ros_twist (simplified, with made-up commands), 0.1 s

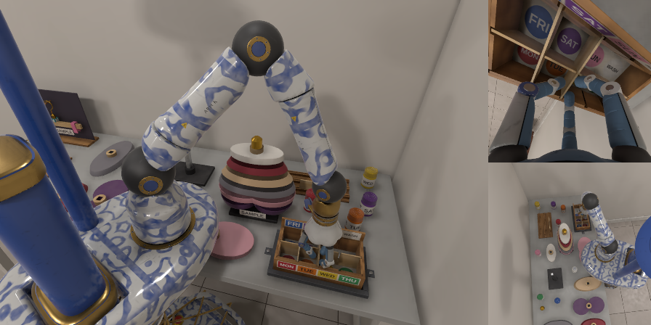R 306 -325 66, 3 -4 -100, 39 -92 5, 19, tips 0 -16 146, 16 9 146, -16 9 146. Base. Camera -186 -475 740, 62 51 -60, 63 -78 -2

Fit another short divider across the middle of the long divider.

twist: {linear: {x: 0.030, y: 0.007, z: 0.103}, angular: {x: 0.04, y: 0.01, z: 0.57}}
gripper: {position: 0.026}
thumb: {thumb_x: 0.000, thumb_y: 0.000, thumb_z: 0.000}
index: {index_x: -0.016, index_y: -0.001, index_z: 0.004}
middle: {middle_x: 0.018, middle_y: -0.004, middle_z: 0.002}
cmd_vel: {linear: {x: 0.000, y: 0.000}, angular: {z: 0.00}}
